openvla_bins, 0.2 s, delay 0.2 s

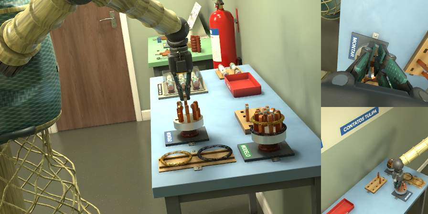R 84 -46 1630, 13 94 31, 99 -14 -2, 9. Base. Camera 1493, -13 -94 -31

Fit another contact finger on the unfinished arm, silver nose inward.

128 131 129 128 128 128 0 128 128 128
